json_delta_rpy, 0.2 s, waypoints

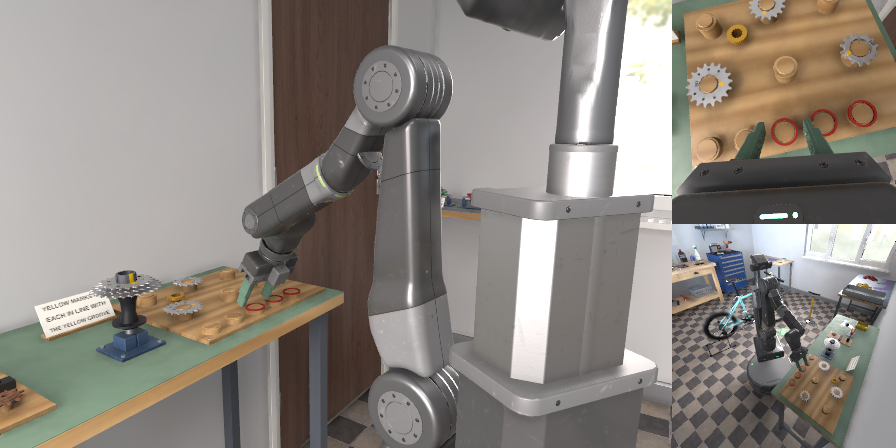R 505 142 35, 48 23 -85, 44 -90 0, 54. Base. Camera -481 353 381, 91 -37 -19, -37 -93 0

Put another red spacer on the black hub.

{"arm": {"position": {"x": -0.4, "y": -0.5, "z": -9.3}}}
